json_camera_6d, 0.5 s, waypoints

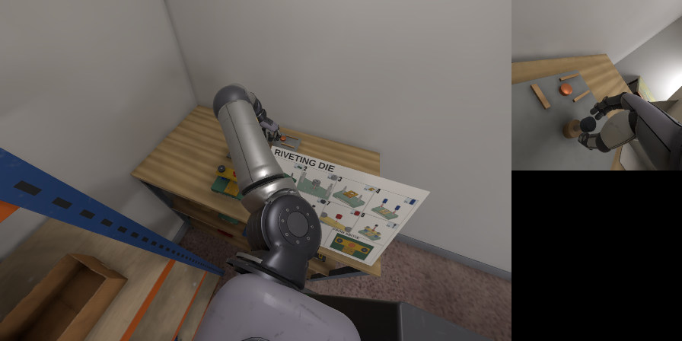R 69 -156 796, 0 57 82, 97 21 -14, 34, tips 13 16 105, 20 63 105, 5 63 105, -9 34 56. Base. Head -67 55. Camera 649, 0 -57 -82
{"arm": {"position": [0.069, -0.156, 0.796], "rotation": [0.250, -0.796, 0.551, 0.968, 0.207, -0.140], "gripper": 0.034, "thumb": [0.013, 0.016, 0.105], "index": [0.020, 0.063, 0.105], "middle": [0.005, 0.063, 0.105], "ring": [-0.009, 0.034, 0.056]}, "base": [0.000, 0.000, 0.000], "head": [-1.173, 0.965]}

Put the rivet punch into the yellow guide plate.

{"arm": {"position": [0.069, -0.152, 0.801], "rotation": [0.250, -0.799, 0.548, 0.968, 0.203, -0.145], "gripper": 0.029, "thumb": [0.013, 0.021, 0.105], "index": [0.020, 0.059, 0.105], "middle": [0.005, 0.059, 0.105], "ring": [-0.009, 0.034, 0.055]}, "base": [0.000, 0.000, 0.000], "head": [-1.173, 0.965]}
